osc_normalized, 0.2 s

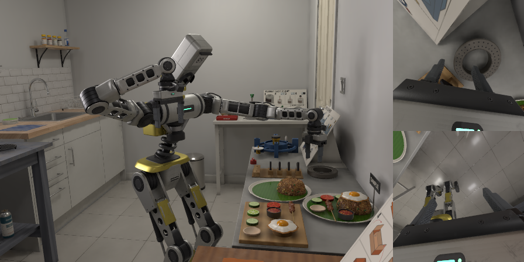R 300 -290 325, 0 0 -100, 0 -100 0, 110. L 583 380 72, 0 1 -100, 93 -36 0, 64. Base. Camera 1213 -1162 534, -65 73 -19, 75 66 -4

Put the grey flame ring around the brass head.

[0.000, 0.000, 0.000, 0.000, 0.000, 0.000, -1.00, 0.001, -0.002, -0.074, 0.000, 0.000, 0.000, 0.16, 0.000, 0.000, 0.000]
